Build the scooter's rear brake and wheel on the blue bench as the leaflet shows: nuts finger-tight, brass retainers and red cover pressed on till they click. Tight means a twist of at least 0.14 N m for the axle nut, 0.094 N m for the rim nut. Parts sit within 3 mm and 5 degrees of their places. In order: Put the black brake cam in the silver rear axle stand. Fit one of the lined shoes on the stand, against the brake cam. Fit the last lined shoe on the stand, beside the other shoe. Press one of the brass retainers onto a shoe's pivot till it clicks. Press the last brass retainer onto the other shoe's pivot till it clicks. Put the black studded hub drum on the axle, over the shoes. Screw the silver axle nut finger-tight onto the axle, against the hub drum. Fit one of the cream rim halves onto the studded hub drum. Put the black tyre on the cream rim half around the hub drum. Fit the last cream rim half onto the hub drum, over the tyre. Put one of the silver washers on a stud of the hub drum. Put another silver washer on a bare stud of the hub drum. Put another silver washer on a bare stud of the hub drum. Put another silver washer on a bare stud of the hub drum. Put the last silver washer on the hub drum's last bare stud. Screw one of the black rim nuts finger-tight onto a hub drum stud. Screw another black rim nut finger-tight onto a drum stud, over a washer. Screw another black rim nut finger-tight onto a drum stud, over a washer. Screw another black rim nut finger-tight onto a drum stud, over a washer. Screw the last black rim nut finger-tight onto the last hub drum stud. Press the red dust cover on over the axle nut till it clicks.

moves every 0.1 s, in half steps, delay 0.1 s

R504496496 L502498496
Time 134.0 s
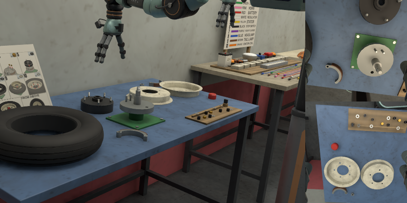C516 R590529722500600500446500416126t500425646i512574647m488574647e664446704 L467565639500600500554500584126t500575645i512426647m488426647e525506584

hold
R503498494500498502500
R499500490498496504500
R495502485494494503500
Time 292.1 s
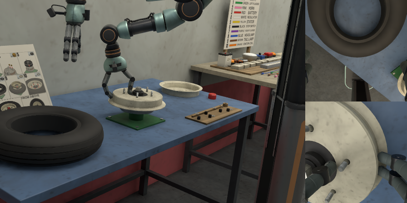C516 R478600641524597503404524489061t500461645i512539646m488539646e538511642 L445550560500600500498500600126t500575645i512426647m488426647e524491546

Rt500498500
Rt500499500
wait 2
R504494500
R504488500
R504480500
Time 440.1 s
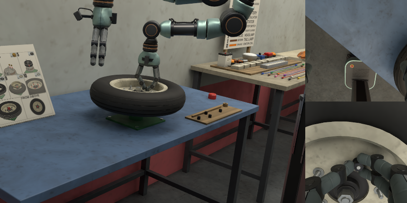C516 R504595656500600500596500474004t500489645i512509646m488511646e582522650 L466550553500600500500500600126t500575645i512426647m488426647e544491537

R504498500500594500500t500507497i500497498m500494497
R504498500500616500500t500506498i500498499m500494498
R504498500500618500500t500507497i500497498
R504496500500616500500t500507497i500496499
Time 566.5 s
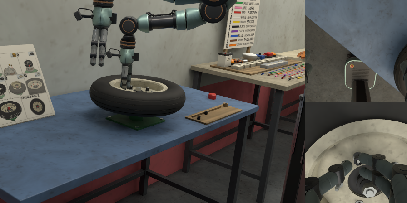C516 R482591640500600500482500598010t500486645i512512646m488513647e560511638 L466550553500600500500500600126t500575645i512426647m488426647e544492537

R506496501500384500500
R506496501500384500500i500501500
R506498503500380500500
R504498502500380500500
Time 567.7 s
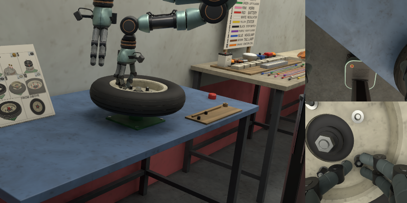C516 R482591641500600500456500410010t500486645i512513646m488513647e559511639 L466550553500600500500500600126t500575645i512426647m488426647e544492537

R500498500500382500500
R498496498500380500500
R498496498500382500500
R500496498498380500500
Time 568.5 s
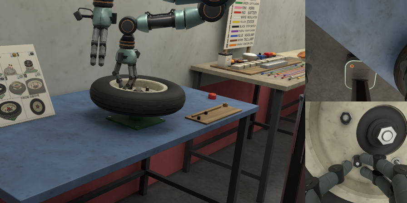C516 R481592641500600500593500464010t500486645i512513646m488513647e558510638 L466550553500600500500500600126t500575645i512426647m488426647e544492537

R502510498t500503500i500497500m500497500
R502506498t500503499i500498500m500497499
Rt500507497i500495498m500494497
Rt500511495i500493497m500491496
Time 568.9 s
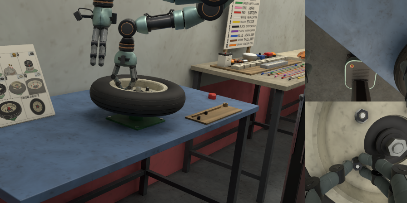C516 R481594641500600500597500476005t500488645i512510645m488510646e556509638 L466550553500600500500500600126t500575645i512426647m488426647e544492537

Rt500511495i500493497
Rt500511495m500492497
Ri500494498
Rt500507497i500497499m500495498
Rt500508497i500496499m500494498
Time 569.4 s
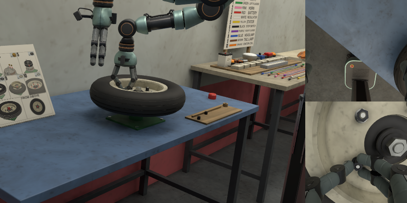C516 R481594641500600500597500476004t500489644i512509645m488510646e557509638 L466550553500600500500500600126t500575645i512426647m488426647e544492537

R504496498500506500500t500510496i500495498m500493498
R506496501500546500500t500509496i500496498m500494498
R506496501500588500500t500511496i500495498m500493498
R508498503500614500500i500495498m500495498
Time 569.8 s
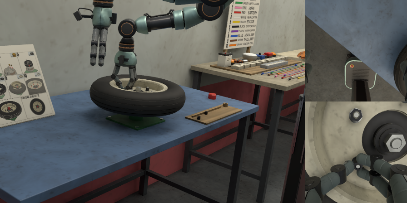C516 R481594641500600499585500448002t500489644i512508645m488508645e557509639 L466550553500600500500500600126t500575645i512426647m488426647e544492537

R508496503502618500500t500511495i500495498m500494498
R508496501502620500500i500494498
R508498499500620500500t500509496
R508498499500618500500i500495499
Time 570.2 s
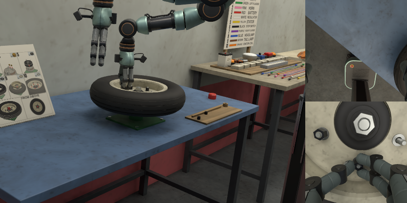C516 R481594641500600500519500402001t500490644i512508645m488508646e558510639 L466550553500600500500500600126t500575645i512426647m488426647e544492538

R508496499500620500500t500508497m500495498
R508496497500620500500i500496498
R508498497500616500500t500507497i500496498m500495498
R508498497500618500500t500505498i500497499m500496499
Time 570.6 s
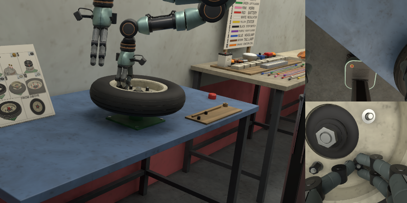C516 R482594641500600500439500421001t500490645i512509645m488509646e559510639 L466550553500600500500500600126t500575645i512426647m488426647e544492538

R506498497498616500500t500504498i500498499m500497499
R506498497498616500500
R504498496500616500500t500503499
R504498496500618498500
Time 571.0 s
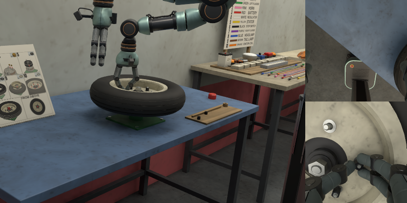C516 R483594641500600500400500491002t500491644i512509646m488510646e559511638 L466550553500600500500500600126t500575645i512426647m488426647e544492537

R502498496500620498500i500497499m500495498
R502498496500618500500
R502498496502618500500
R502498498500618500500
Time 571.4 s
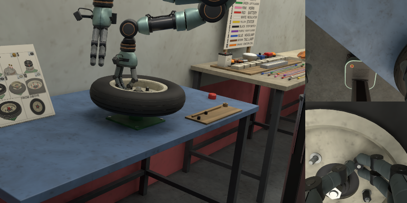C516 R482594640500600500428500569002t500490645i512509645m488509646e558510638 L466550553500600500500500600126t500575645i512426647m488426647e544492537

R502498498500618500500m500496499
R502498500500618500500i500498500
R502498500500620500500m500497499
R502498500500618500500t500503499
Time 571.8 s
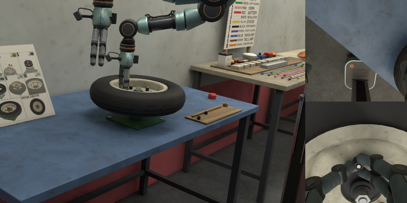C516 R482594640500600500502500600002t500490645i512509646m488509646e558510638 L466550553500600500500500600126t500575645i512426647m488426647e544492537

R502498500500618500500t500502499i500499499m500498499
R502498502500618500500t500501499m500499499
R504498502500618498500i500501500
R504498502500620498500t500502499m500499500
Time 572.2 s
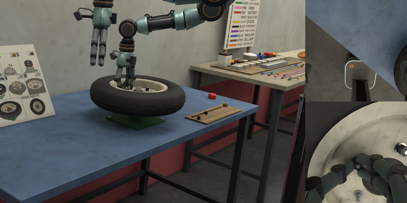C516 R481594640500600500576500565003t500488645i512509645m488509646e557509638 L466550553500600500500500600126t500575645i512426647m488426647e544492537

R504496502500610500500t500503499i500499500m500499500
R504496500500570500500t500501500i500499500
R504498500500530500500t500499500i500500499m500501500
Rt500499500i500502500m500502500
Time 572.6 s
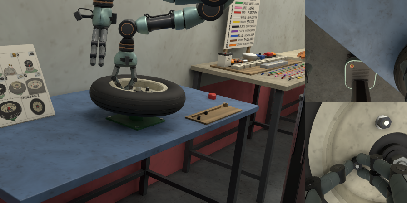C516 R481594640500600499598500517004t500487645i512509645m488509646e557509638 L466550553500600500500500600126t500575645i512426647m488426647e544492538

hold
R502496498
hold
R502494498500492500500
R502490498500454500500m500501500
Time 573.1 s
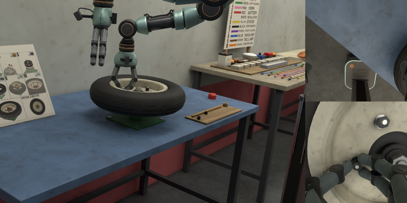C516 R481594640500600499598500517007t500486645i512511645m488510646e557509638 L466550553500600500500500600126t500575645i512426647m488426647e544492538

R504484496500410502500m500502500
R506484497500386502500
R506486497500384500500m500501500
R504490496500382500500
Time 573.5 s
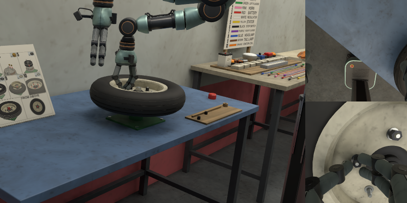C516 R481592640500600500569500572007t500487645i512511645m488512646e558510638 L466550553500600500500500600126t500575645i512426647m488426647e544492537

R504494496500384500500t500499500i500502501m500501500
R506498499500382500500
R506498499500382502500i500502501
R506498501500384502500
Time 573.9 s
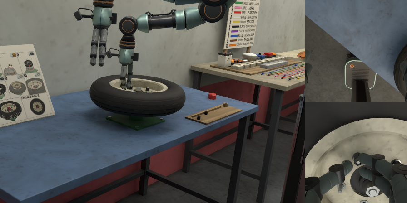C516 R482592640501600500492500600009t500486645i512512646m488513646e559511638 L466550553500600500500500600126t500575645i512426647m488426647e544492537

R506496501500384500500
R506496503500380500500i500501500
R504496502500380500500
R504498502500382500500
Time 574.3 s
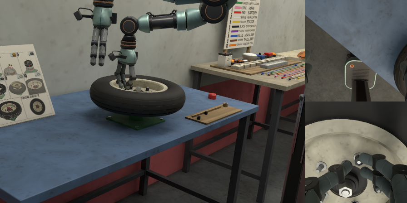C516 R483591640500600500421500561010t500486645i512513646m488513646e560511638 L466550553500600500500500600126t500575645i512426647m488426647e544492537

R504498502500384500500
R504498502500384500500
R504496502500384500500
R502496502500380500500
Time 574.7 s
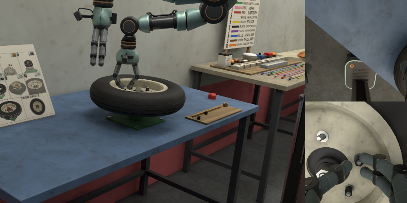C516 R483592641500600500402500483010t500486645i512513646m488513646e560511638 L466550553500600500500500600126t500575645i512426647m488426647e544492537

R502498502500382500500
R500498502500380500500
R500496500500384500500
R500496500498384500500
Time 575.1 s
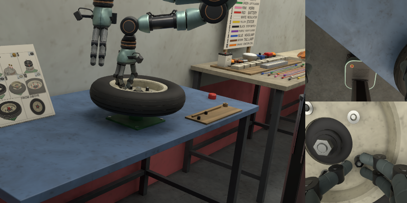C516 R482592641500600500447500415010t500486645i512513646m488513646e559511639 L466550553500600500500500600126t500575645i512426647m488426647e544492537

R500496500498382500500
R498498500500384502500
R498498498500380502500
R500498498500384500500
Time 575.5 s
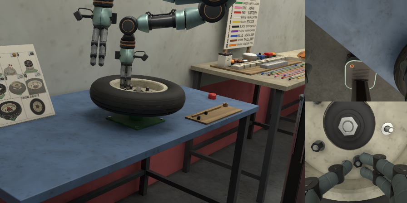C516 R482592641500600500527500404010t500486645i512513646m488513646e558510639 L466550553500600500500500600126t500575645i512426647m488426647e544492537

R500496496500380500500
R502500496500382500500
R502504496500390502500
R502510498500430502500
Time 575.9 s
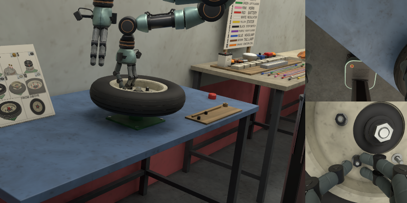C516 R481592641501600500590499456010t500486645i512513646m488513646e557509639 L466550553500600500500500600126t500575645i512426647m488426647e544492537

R504512498500472500500t500503500i500497500m500497500
Rt500503499i500498499m500499500
R504500498t500507497i500495498m500496498
Rt500511495i500493497m500493497
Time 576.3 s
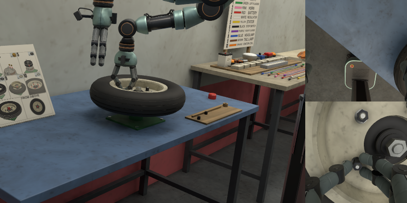C516 R481594641500600500597499477008t500487645i512511646m488512646e556509638 L466550553500600500500500600126t500575645i512426647m488426647e544492537

R504498498t500511495i500493497m500492497
Rt500511495
hold
Ri500497499m500492497
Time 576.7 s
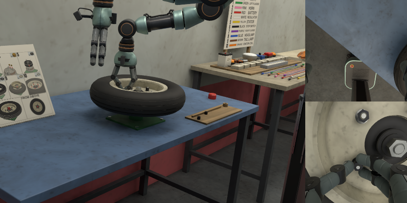C516 R481594641500600500597500477003t500489644i512507644m488510645e556509638 L466550553500600500500500600126t500575645i512426647m488426647e544492537

hold
R506496499500508500500i500498500
R506496499500548500500
R506496501500590500500
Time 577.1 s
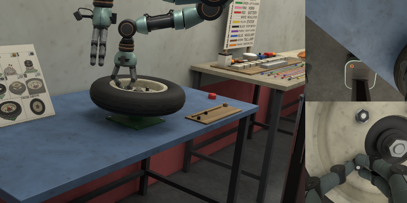C516 R481594641500600500596500472002t500489644i512507644m488510645e557509638 L466550553500600500500500600126t500575645i512426647m488426647e544492538

R506496501500612500500
R508496501500620500500
R508496499500618500500
R508498499502620500500
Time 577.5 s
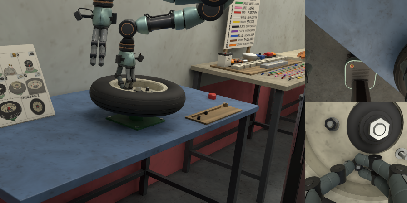C516 R481594641500600499548499412002t500489644i512506644m488510645e558509639 L466550553500600500500500600126t500575645i512426647m488426647e544492538

R506496499500618500500
R506496499500616500500
R506496499500616500500
R506496497500618498500t500510496i500498499m500491496
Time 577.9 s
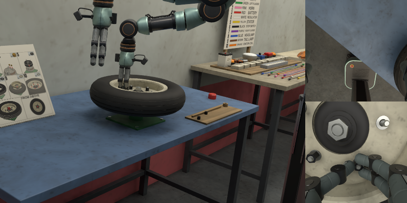C516 R482594641500600500467500406002t500490644i512506645m488510646e558510639 L466550553500600500500500600126t500575645i512426647m488426647e544492538

R506496497500618500500
R506496497500616500500
R504496496500616500500i500495498m500491496
R504498496500618500500
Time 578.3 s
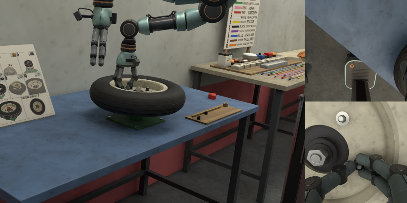C516 R483594641500600500408500462001t500491644i512508645m488510645e559511638 L466550553500600500500500600126t500575645i512426647m488426647e544492537

R502496496500618500500
R502496496500620500500
R502496496500618500500
R502496498500618500500
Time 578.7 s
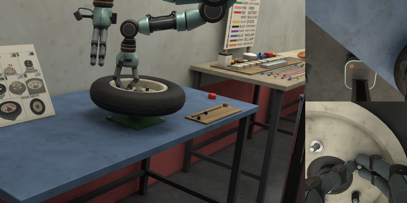C516 R482594640500600500410500543001t500491644i512508645m488510645e559510638 L466550553500600500500500600126t500575645i512426647m488426647e544492537

R502498498500616500500
R502498500500618500500
R502496500500616500500
R502496500500616498500
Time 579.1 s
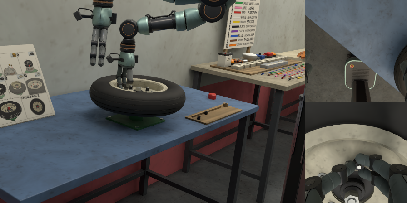C516 R482594639500600500472500596001t500491644i512507645m488510645e558510638 L466550553500600500500500600126t500575645i512426647m488426647e544492537

R502498502500618498500
R504498502500618500500
R504496502500618500500
R506496503500616500500
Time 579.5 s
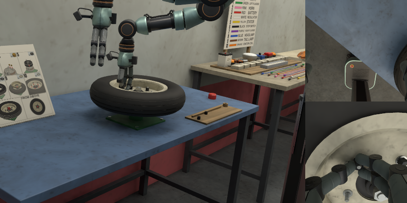C516 R481594640500600500553501585001t500491644i512507645m488510645e557509638 L466550553500600500500500600126t500575645i512426647m488426647e544492538

R506498503500616498500
R506498503500610498500t500507497i500497499m500493498
R506496501500572500500t500503499i500499499m500498499
R506496499500532500500t500499500i500501500m500501500
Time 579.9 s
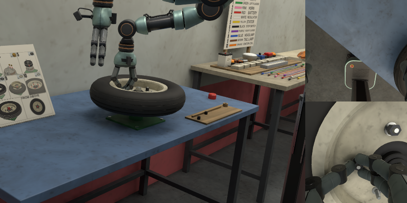C516 R481594640500600499597500523001t500490644i512507645m488510645e557509638 L466550553500600500500500600126t500575645i512426647m488426647e544492538

Rt500499500i500502500m500502500
R506498499
hold
hold
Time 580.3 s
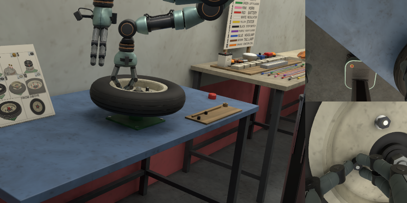C516 R481594640500600499599500517005t500487645i512508645m488511646e557509638 L466550553500600500500500600126t500575645i512426647m488426647e544492538

Rm500499500
R502494498502486500500t500501499i500501500
R504488496500444500500
R504484496500404500500i500501500
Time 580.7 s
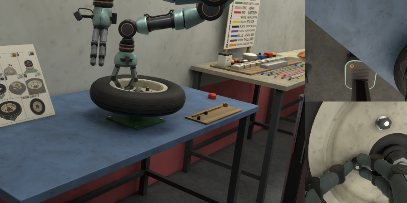C516 R481594640500600500594500533006t500488645i512510645m488511646e557509638 L466550553500600500500500600126t500575645i512426647m488426647e544492537

R506484497500386502500
R504486496500384502500
R506492497500384500500t500499500i500501500m500501500
R504494498500382500500t500498501i500502501
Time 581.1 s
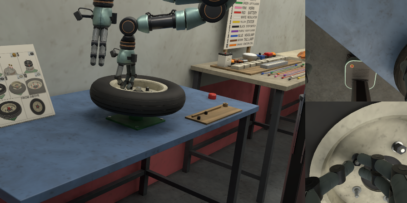C516 R482592640500600500541500591005t500488644i512510645m488511645e559510638 L466550553500600500500500600126t500575645i512426647m488426647e544492537

R506496499500380500500i500503501m500502501
R506498501500384500500t500498501
R506498501500384500500i500502501
R504496500500384500500
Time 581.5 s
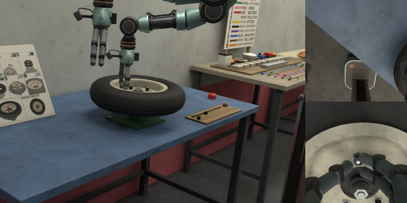C516 R482592640500600500459500591009t500486645i512512646m488512646e559511638 L466550553500600500500500600126t500575645i512426647m488426647e544492537

R506496501500382502500m500501500
R506498501500380502500
R506498503500382500500
R502496502500384500500
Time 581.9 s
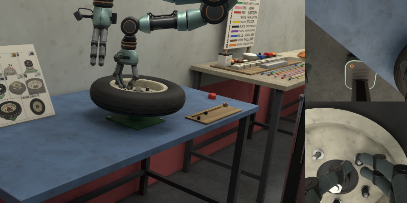C516 R483592640500600500405500531010t500486645i512513646m488513646e560512638 L466550553500600500500500600126t500575645i512426647m488426647e544492537

R502498502500382500500
R502498502500384500500
R502496502500382500500
R502496502500380500500
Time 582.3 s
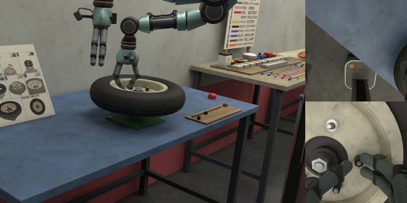C516 R483592641500600500414500449010t500486645i512513646m488513646e560511639 L466550553500600500500500600126t500575645i512426647m488426647e544492537

R502498502500382500500
R500498502500380500500
R498496500500382500500
R498496500500384502500
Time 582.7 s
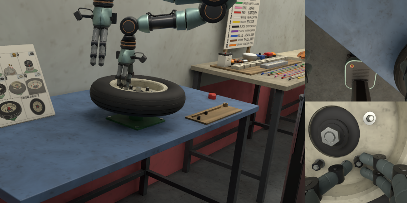C516 R482592641500600500481500402010t500486645i512513646m488513646e559510639 L466550553500600500500500600126t500575645i512426647m488426647e544492537

R500496498500384502500
R502498498500382500500
R500496498500382500500
R500498498500382500500
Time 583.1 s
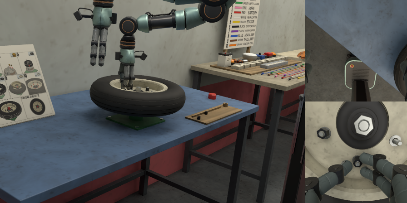C516 R481592641500600500559500419010t500486645i512513646m488513646e558510639 L466550553500600500500500600126t500575645i512426647m488426647e544492537

R502502496500382500500
R502506496500396500500
R502510496500438502500
R502510498t500501500i500499500m500499500
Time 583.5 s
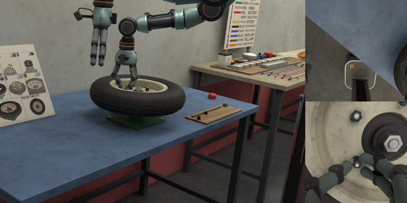C516 R481593641500600500597500475010t500486645i512513646m488513646e557509638 L466550553500600500500500600126t500575645i512426647m488426647e544492537

R504506498t500503499i500497499m500497499
R502500500500500500500t500508497i500494498m500494498
R504498498t500512495i500491497m500491497
R504496498m500492497
